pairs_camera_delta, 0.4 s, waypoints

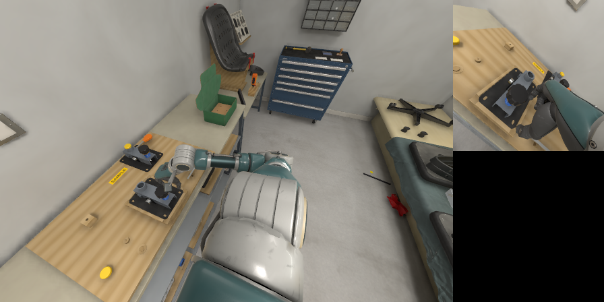R -245 147 657, 0 66 75, -98 -16 14, 41, tips 15 8 124, 13 84 125, 7 44 74, -10 40 66, -21 39 60. Base. Head -68 49. Camera 750, 0 -66 -75

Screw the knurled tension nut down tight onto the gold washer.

position x=-30 y=+21 z=-19 rotation rx=+0.3 ry=+0.5 rz=+0.6 grip=-1 thumb thumb_x=-1 thumb_y=-1 thumb_z=+0 index index_x=+1 index_y=+1 index_z=+0 middle middle_x=+0 middle_y=+0 middle_z=-1 ring ring_x=+0 ring_y=+0 ring_z=+0 little little_x=+0 little_y=+1 little_z=-1 | base forward=+0 left=+0 turn_left=+0.1 | head pan=+0.7 tilt=+0.1
